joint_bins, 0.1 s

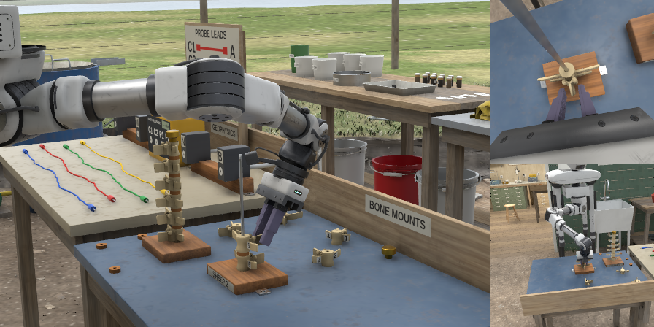R joints 51 98 -111 89 117 -91 38, 683 -83 81, -47 5 -88, 11 99 0, 24. Torso joints 664. Base. Camera -126 -1349 546, 51 83 -21, 85 -53 -3

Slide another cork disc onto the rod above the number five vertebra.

127 130 129 126 130 126 127 55 128 128 128 128
